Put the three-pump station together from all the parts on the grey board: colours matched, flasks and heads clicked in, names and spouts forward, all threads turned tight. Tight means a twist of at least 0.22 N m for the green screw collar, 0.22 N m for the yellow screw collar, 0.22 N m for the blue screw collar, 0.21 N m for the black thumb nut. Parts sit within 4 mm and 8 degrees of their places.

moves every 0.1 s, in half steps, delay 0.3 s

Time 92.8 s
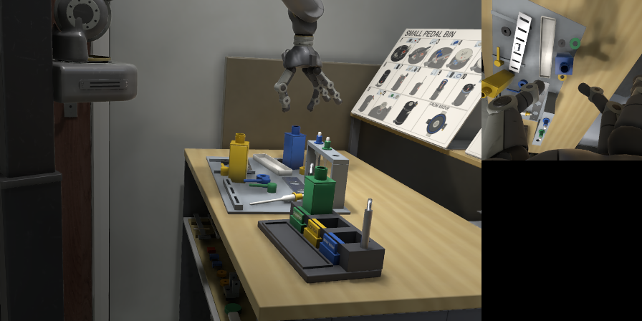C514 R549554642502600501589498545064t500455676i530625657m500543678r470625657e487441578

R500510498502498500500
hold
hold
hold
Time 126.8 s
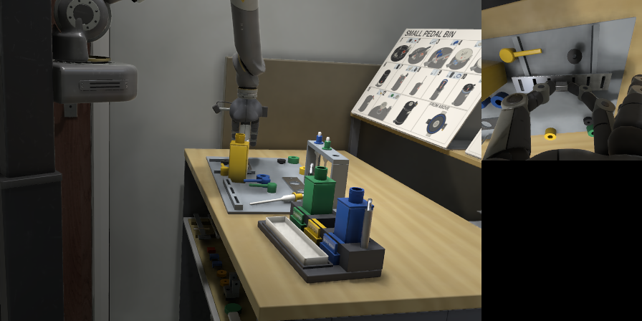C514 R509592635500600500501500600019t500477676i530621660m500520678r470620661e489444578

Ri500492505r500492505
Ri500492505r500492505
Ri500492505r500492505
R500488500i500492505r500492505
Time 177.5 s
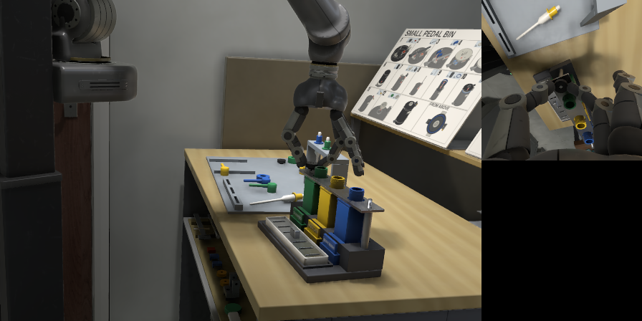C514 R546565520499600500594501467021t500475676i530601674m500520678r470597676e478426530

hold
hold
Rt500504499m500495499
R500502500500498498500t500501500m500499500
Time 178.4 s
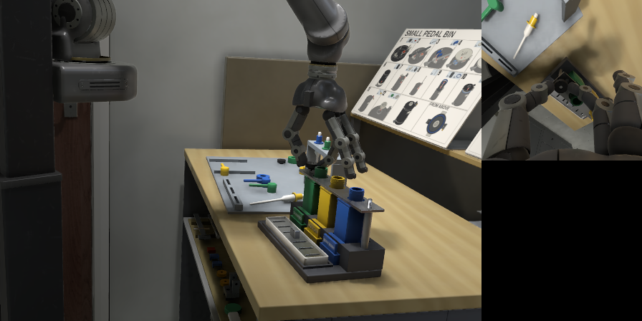C514 R546565520500600500587500451025t500473676i530601674m500522678r470597676e478426532

R500500500500428498500i500511493m500503500r500513492
R500498500500426500500i500514491r500517490
R497500503500432500500i500514491r500516490
R474500514500458500500i500512491m500501500r500515489
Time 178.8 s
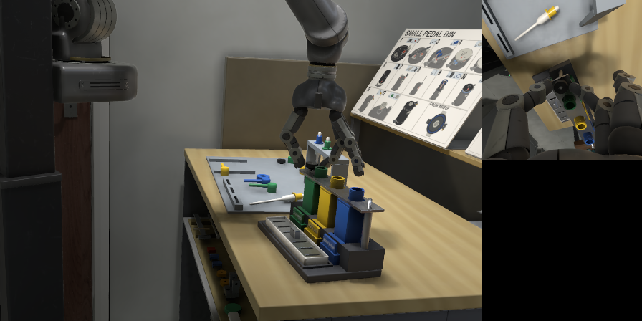C514 R546565520500600500600500497031t500470676i530603673m500525678r470600674e477426528

R458500522500486500500i500510492m500501500r500511491
R477500507i500507494
R507500486
R518502471m500496499
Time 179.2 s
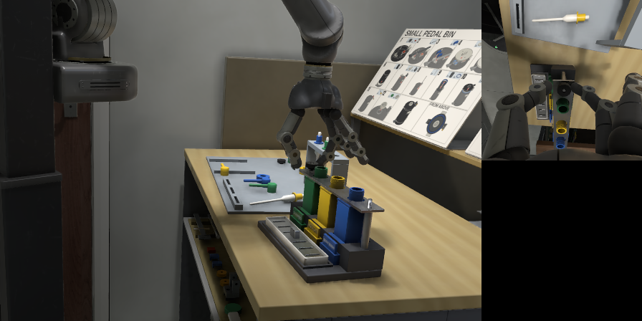C514 R541565522500600500595500530036t500470676i530620661m500529679r470620661e474424526

R511502467
R499500466m500495499
R497500468
R528500486m500493498
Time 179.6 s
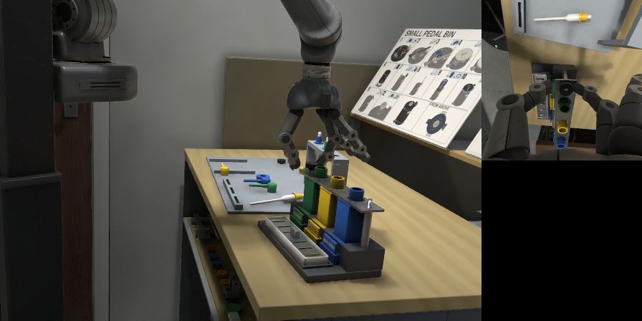C514 R543565519500600500595500530037t500470676i530623659m500531679r470623658e475425524

R556500510i500502498m500492498
R536500525m500498500r500501499
R495500526m500502501
R480498529t500502500i500503497
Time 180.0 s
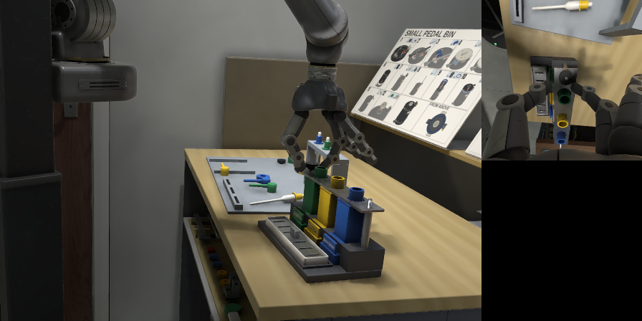C514 R549565516500600501596500529032t500470676i530623659m500525677r470623658e478428523

R487500534500500500500e493494508
R502502536t500503499
R503500532t500504499
R472498514t500505499
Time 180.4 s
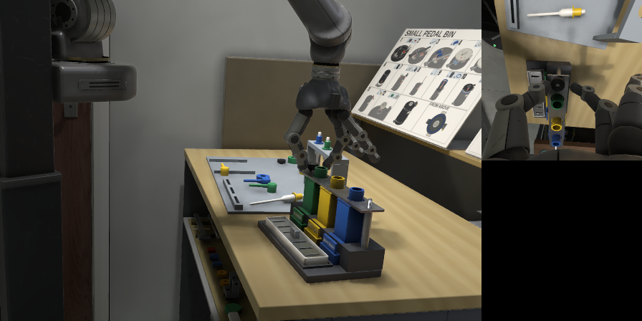C514 R547565521500600500596500529035t500468677i530622659m500527678r470624657e477427525

R443500490t500505499
R464500475t500502500
R505500474t500499500
R520500471t500499500
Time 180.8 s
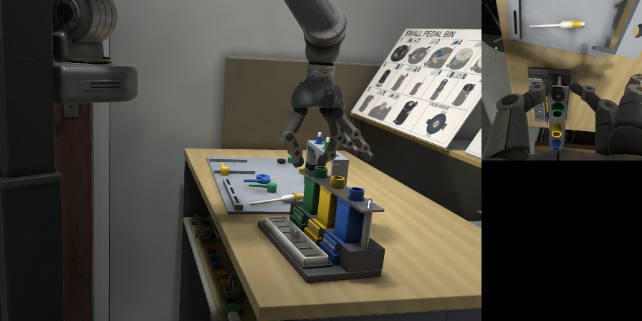C514 R542565524500600500596500529033t500471676i530622659m500527678r470624657e474424526

R515500464
R498500464m500497499
R497500468m500495499
R528500488
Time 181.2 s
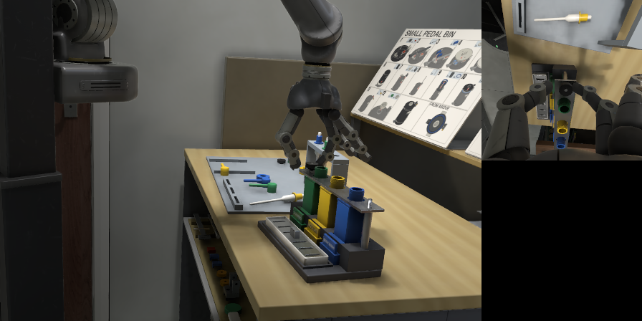C514 R544565519500600500595500530037t500471676i530622659m500531679r470624657e475425524

R556500512m500493498
R536500525m500498499
R495500526m500501500
R480498529
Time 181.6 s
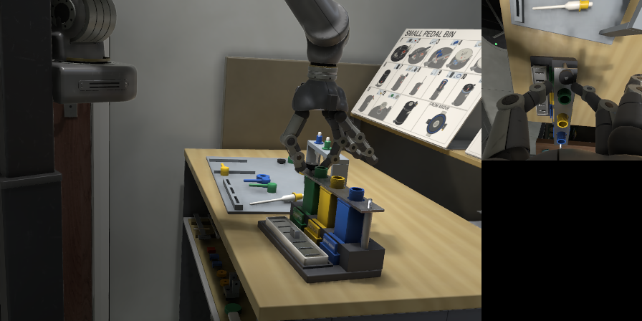C514 R549565516500600500596500529032t500471676i530622659m500526678r470624657e478428522

R487500534
R502500536
R503500534t500503499
R472500512t500505499
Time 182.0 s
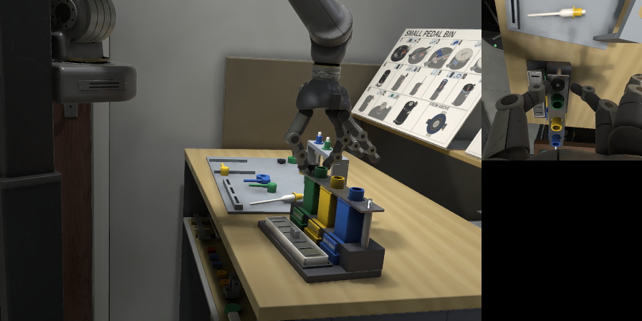C514 R547565521500600500596500529035t500468676i530622659m500527678r470624657e477427525

R442500488t500505499
R464498475t500502500
R505498474t500500501
R521502473t500499500
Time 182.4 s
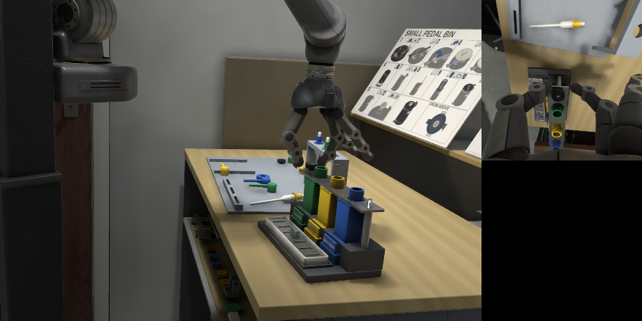C514 R542565524500600500596500530033t500471676i530622659m500527678r470624657e474424527

R515500464
R498500462m500497500
R497500466
R528500490m500494499
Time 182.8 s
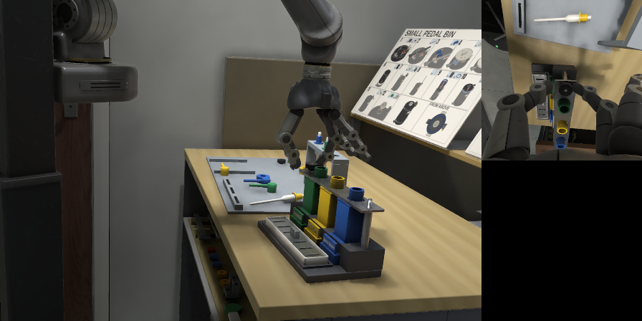C514 R544565519500600500595500530037t500471676i530622659m500531679r470624657e475425524

R556500512m500493498
R536500525m500498499
R495502526m500501500e499494504
R480498529
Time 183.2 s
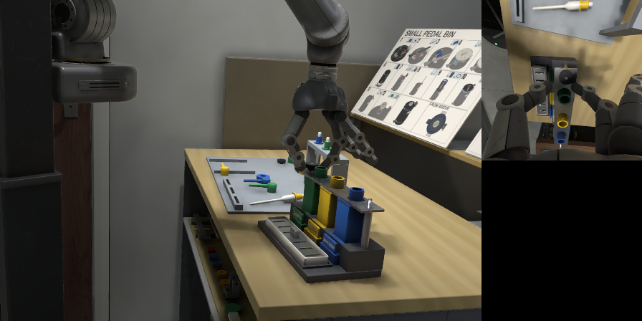C514 R549565516500600500596500529033t500470676i530622659m500526678r470624657e478428523

R487498534t500502500
R502500538
R508500537t500503500
R508500525t500505499
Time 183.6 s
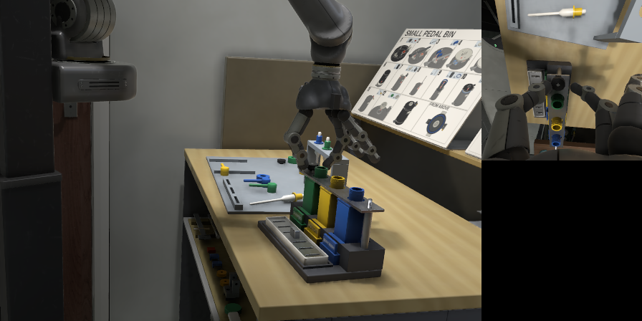C514 R547565521500600500596500529035t500468676i530622659m500527678r470624657e477427525

hold
Rt500505499
Rt500505499
R498500498t500505499
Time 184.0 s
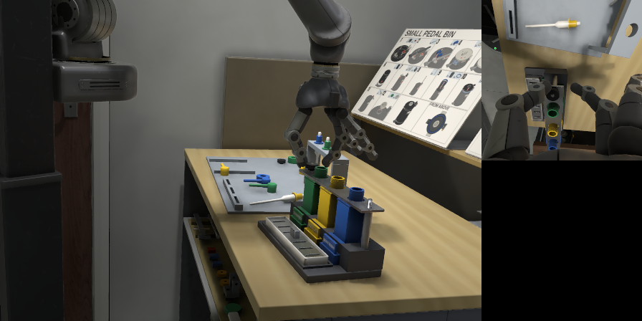C514 R548565526499600500596501529035t500468676i530622659m500527678r470624657e478427527

R467500489t500505499
R440500478
R463498473t500501499
R505498476t500498500
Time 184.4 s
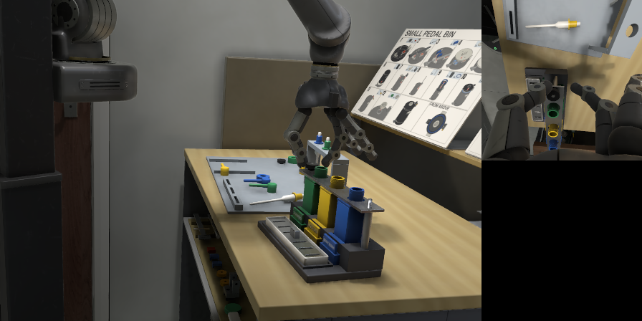C514 R546565525499600500596501529032t500472676i530622659m500527678r470624657e477426527

R521502473
R515500464
R498500464m500497499
R497500468m500495499
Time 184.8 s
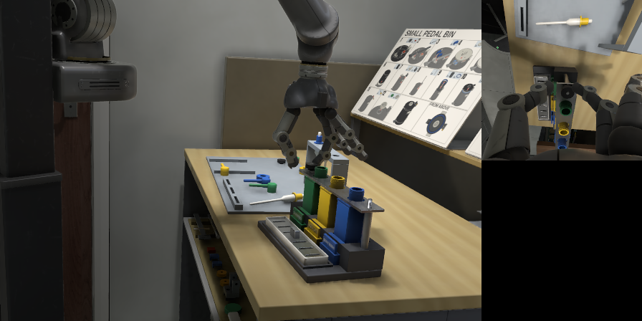C514 R543565520500600500595500530034t500472675i530622659m500530679r470624657e475425524

R528500488m500493499
R556500512m500493499
R536500525m500498500
R495500526t500499500m500501500
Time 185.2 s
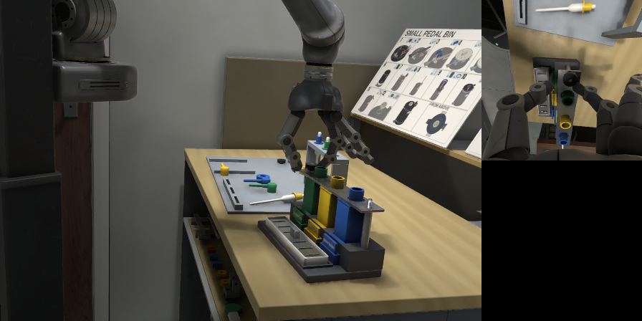C514 R545565514500600500596500529033t500471675i530622659m500528678r470624657e476427522

R480498529m500502500
R487500536
R502502536t500502500
R503500534
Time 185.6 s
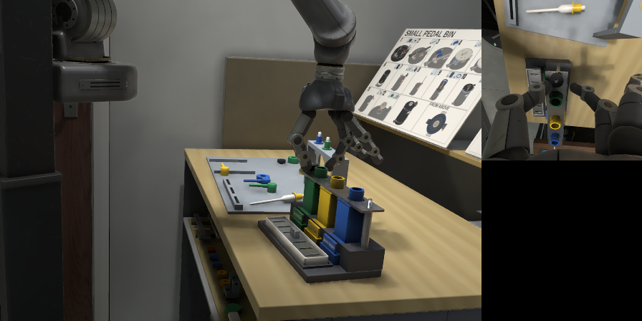C514 R548565519500600500596500529034t500469676i530622659m500527678r470624657e478427524

R472500512t500505499
R442500488
R464498475t500502500
R505498474t500500501
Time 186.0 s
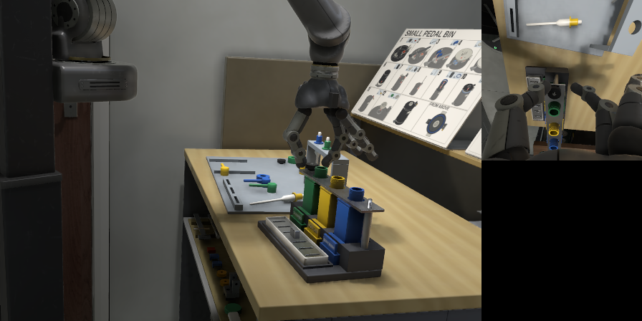C514 R546565525499600500596501529035t500469676i530622659m500527678r470624657e477425527

R520502471t500499500
R515500464
R498500464m500497500
R497500468m500495499
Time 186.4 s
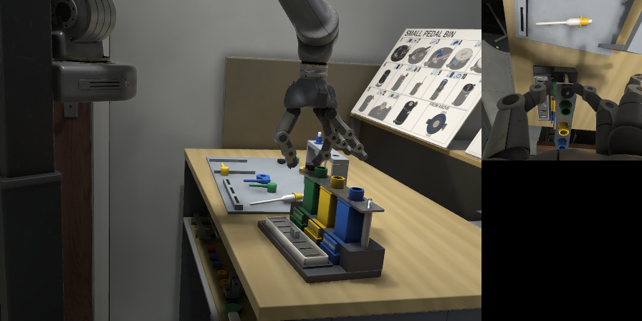C514 R543565521500600500595500530036t500471676i530622659m500530678r470624657e475425525

R528500490
R556500512m500493498e529528500
R536500525m500498500
R495500524m500501500
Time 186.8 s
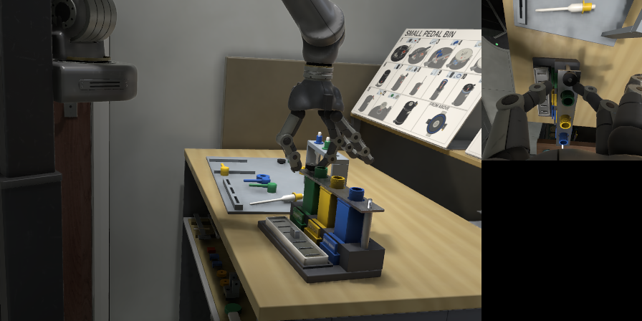C514 R545565515500600500596500529034t500470676i530622659m500528678r470624657e476426522

R480498529
R487500536t500502500
R500502539
R503500534t500503500
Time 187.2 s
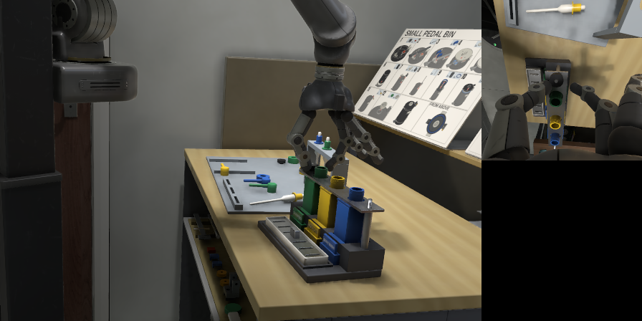C514 R548565519500600500596500529034t500469676i530622659m500527678r470624657e477427524

R472500512
R444500488t500505499
R464498475t500502499
R503498475t500500499
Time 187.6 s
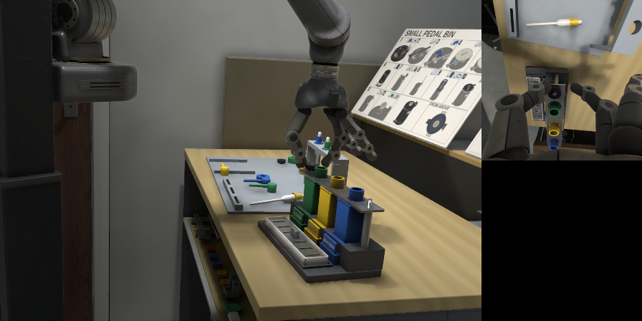C514 R545565525499600500596501529034t500469676i530622659m500527678r470624657e476426527

R521502473t500499500
R515500466m500497500
R498500462
R497500466m500495499
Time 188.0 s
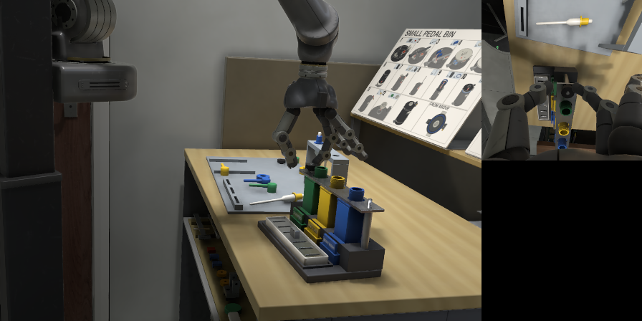C514 R543565521500600500595500530035t500471675i530622659m500530678r470624657e475425525

R528500490
R558500514m500493498
R539500526m500499500
R497500525
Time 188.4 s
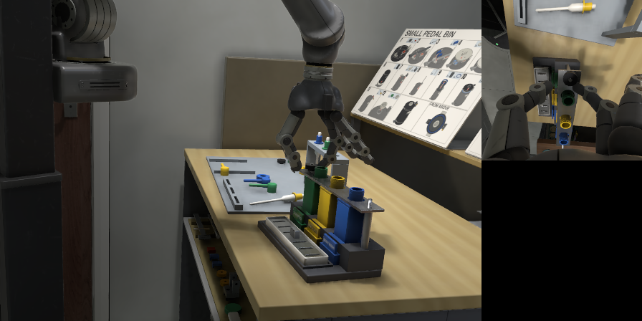C514 R545565515500600500596500529034t500471676i530622659m500528678r470624657e476427522

R480500529m500502501
R487500536
R500500539t500503500m500501500
R501500534
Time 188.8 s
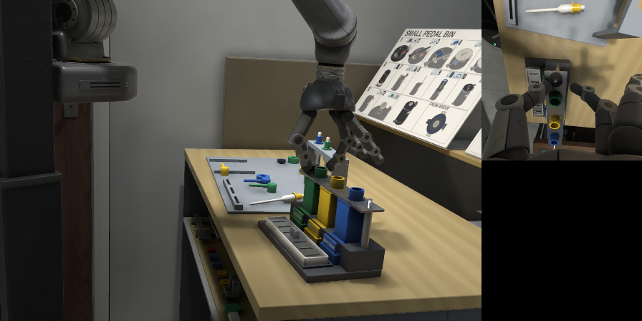C514 R548565519500600500596500529035t500468676i530622659m500527678r470624657e478428524

R470500511t500506499
R442500486
R461498474t500502499
R503500475t500499500
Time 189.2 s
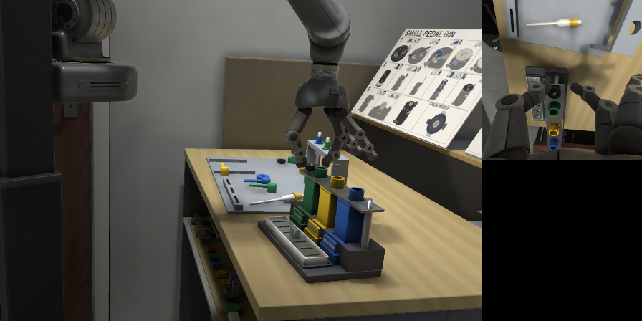C514 R545565525499600500596501530034t500470676i530622659m500527678r470624657e476425527

R521502473
R515500464m500497499e504510479
R500500461m500496499
R490500463
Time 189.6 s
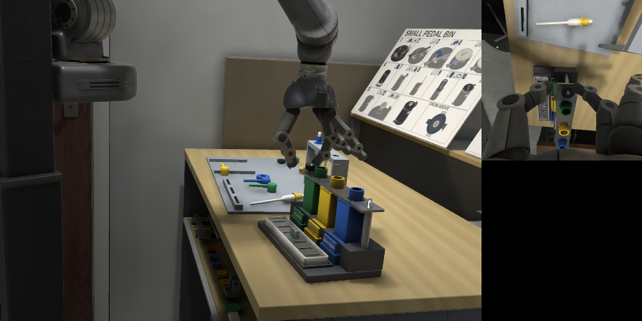C514 R543565521500600500595500530036t500471676i530622659m500530679r470624657e475425525

R491500477m500492499
Rm500492498
Rm500492498
hold
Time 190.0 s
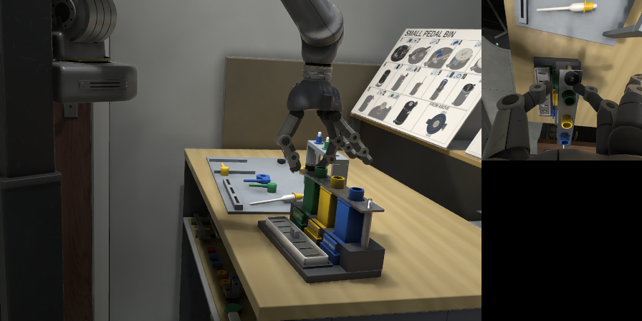C514 R542565514500600500596500529037t500471676i530622659m500531679r470624657e474425521

R505500505
R537500512
R562500523
R541500528m500501500
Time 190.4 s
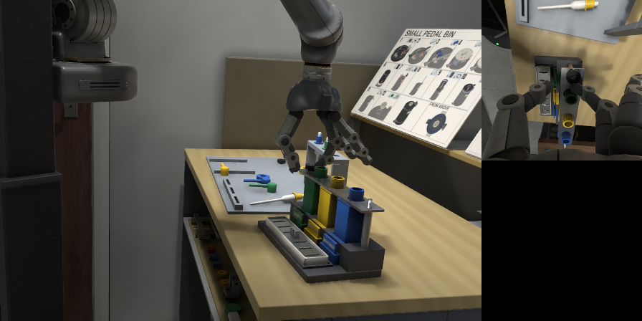C514 R542565513500600500596500529032t500471676i530622659m500526678r470624657e474425521

R497500525m500504501
R480498529
R485500536
R500502539t500503499
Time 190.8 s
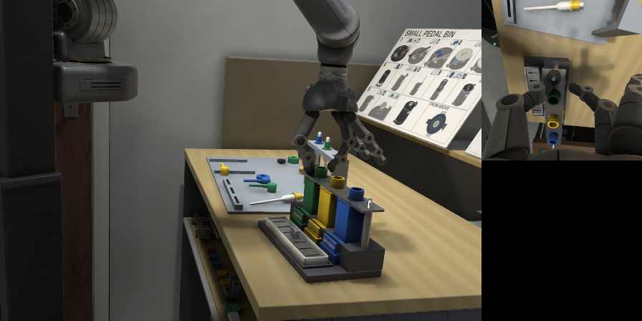C514 R549565518499600500596501529032t500469676i530623659m500525677r470624657e478428524

R503500534
R472500510t500505499
R442500486t500505499
R461498474t500502500
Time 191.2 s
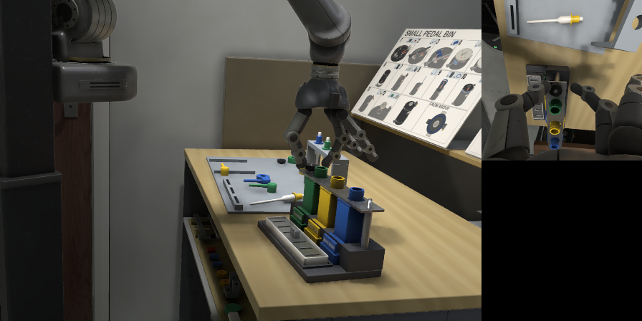C514 R548565525499600500596501529036t500467676i530623659m500527678r470624657e478427527

R503498475t500499500
R520502471t500499500
R515502464
R499500459m500496499
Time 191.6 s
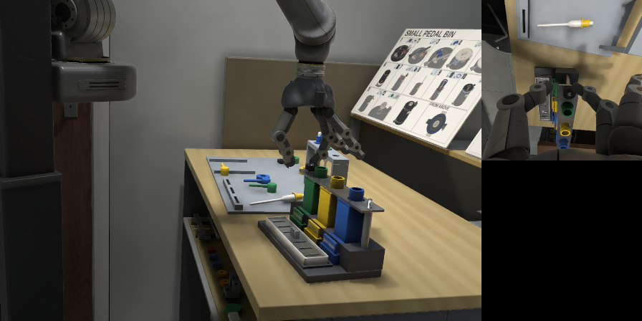C514 R541565522500600500595500530035t500471676i530623659m500530678r470624657e474424525

R493500469500500500500
R507500503500494500500m500492498
R522500536500480500500m500492499
R518500537498452500500m500494499
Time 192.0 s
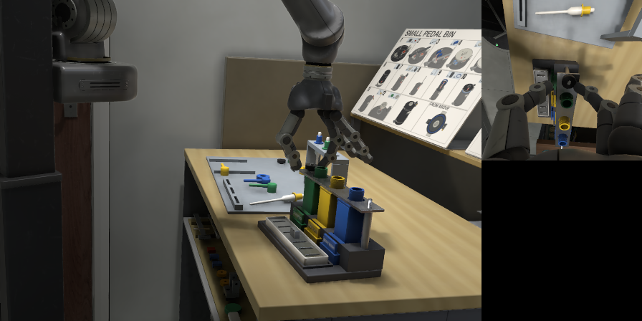C514 R543565515500600500595500530038t500470676i530623659m500532679r470624657e474425522

R506500517498426500500e499506478
R500498502500416500500m500501500e492506465
R500500498502420500500m500503500
R500502502502444500500m500503501
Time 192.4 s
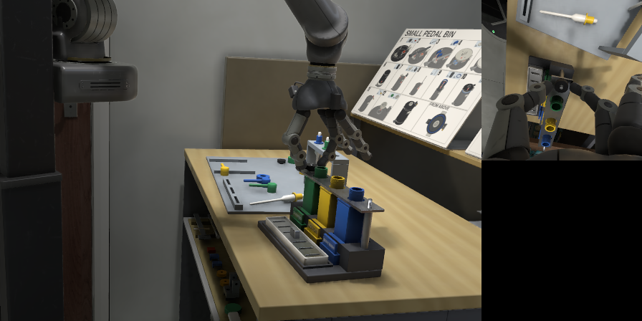C514 R546565520500600499580501560030t500470676i530623659m500524677r470624657e476427521

R500502502500474500500
R500502500500492500500
R500502500500498500500
hold
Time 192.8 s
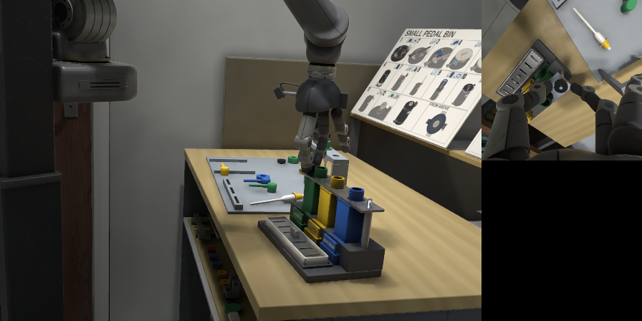C514 R546566520500600500548500588033t500470676i530623659m500527678r470624657e475428516

hold
R500500500t500504501i500502498m500494500
Rt500504500
Rt500505500m500494500
R500500500500502500500t500505500m500499500
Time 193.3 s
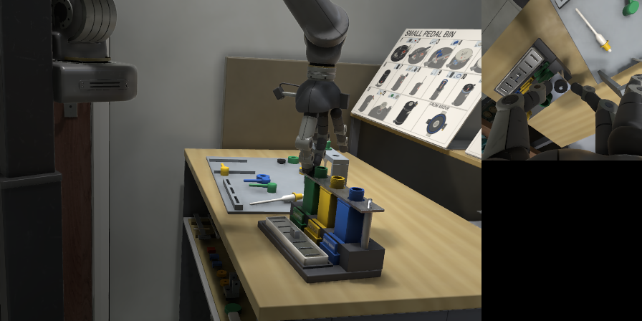C514 R546566520500600500547500588032t500471676i530623659m500526678r470624657e475428517

Rt500501500m500497499
Rt500509497i500501499m500483494r500497503
R502500500t500518493i500497502m500470487r500493506
R502500500500502500500t500524490i500494505m500464482r500493506
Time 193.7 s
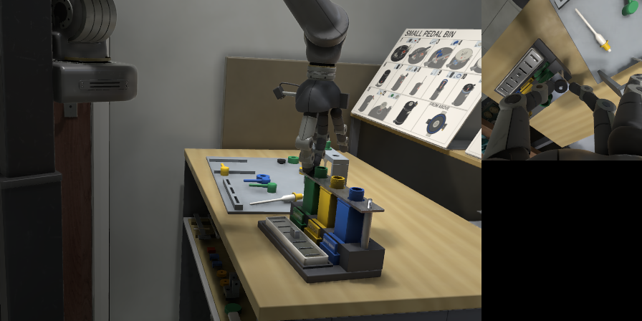C514 R545565520500600500548500588027t500474676i530622660m500524679r470624657e475428517

R500500500500506500500t500518493i500492506m500473488r500492506
R500500500500510500500t500512496i500493505m500482493r500492506
R502500500500520500500t500509497i500495504m500486495r500492506
R502500500500532500500r500492505
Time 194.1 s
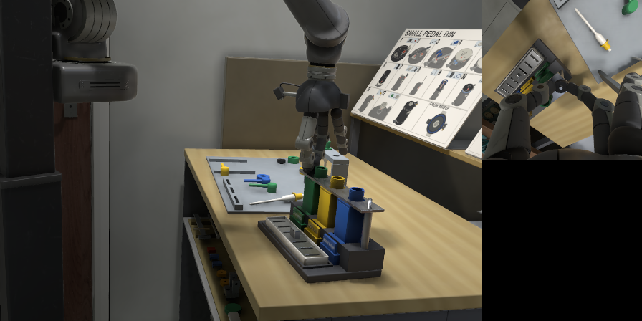C514 R546566520500600500549500587019t500476675i530613667m500519677r470617663e475428517

R502500500500542498500r500492505
R502500500500548498500r500492505
R500500500500548500500t500512496i500499500m500482493r500492505
R500500500500546500500t500511496i500498501m500484493r500493504
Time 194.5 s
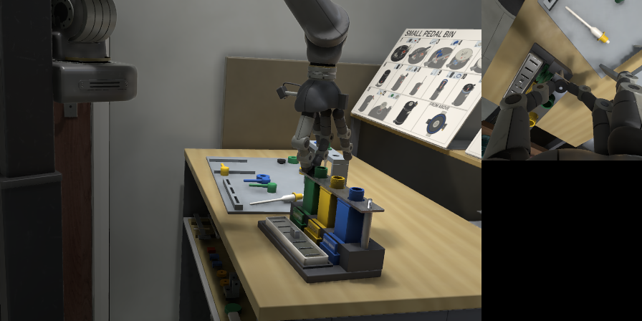C514 R546566520500600500567500574020t500476676i530608671m500519677r470607670e475427519

R500500498500544500500i500497502r500496502
R500500500500542500500t500514495i500495503m500480492
R500500500500538500500t500516494i500497502m500477490r500499500
R500500500500534500500t500518493i500499500m500473488r500499500
